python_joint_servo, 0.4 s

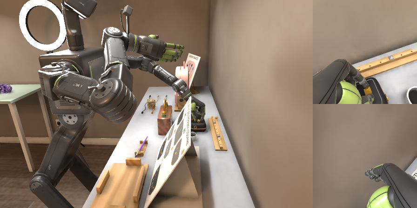R joints 86 38 -51 142 -135 88 -8, 412 -20 508, 45 89 -2, 82 -43 -38, 96, tips 15 -12 123, 21 106 124, 4 106 125, -13 107 122, -28 104 102. L joints 71 57 -96 94 54 -29 67, 549 232 66, 2 -39 -92, -100 -5 0, 6, tips 16 -32 124, 16 -60 125, 7 -45 63, -10 -42 56, -22 -41 51. Torso joints 457. Base. Camera 476 -870 577, -14 93 -35, 99 13 -5
right.servo_j([1.496, 0.657, -0.883, 2.480, -2.362, 1.541, -0.141])
right.gripper.move(0.096)
right.move_thumb(0.015, -0.012, 0.123)
right.move_index(0.021, 0.106, 0.124)
right.move_middle(0.004, 0.106, 0.125)
right.move_ring(-0.013, 0.107, 0.122)
right.move_little(-0.028, 0.104, 0.102)
left.servo_j([1.232, 0.998, -1.673, 1.647, 0.946, -0.509, 1.166])
left.gripper.move(0.006)
left.move_thumb(0.016, -0.032, 0.124)
left.move_index(0.016, -0.060, 0.125)
left.move_middle(0.007, -0.045, 0.063)
left.move_ring(-0.010, -0.042, 0.056)
left.move_little(-0.022, -0.041, 0.051)
torso.move(0.457)
base.move(0.000, 0.000, 0.000)

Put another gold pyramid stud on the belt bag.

left.servo_j([1.230, 0.998, -1.672, 1.646, 0.944, -0.508, 1.168])
left.gripper.move(0.011)
left.move_thumb(0.016, -0.029, 0.124)
left.move_index(0.015, -0.063, 0.126)
left.move_little(-0.021, -0.041, 0.051)
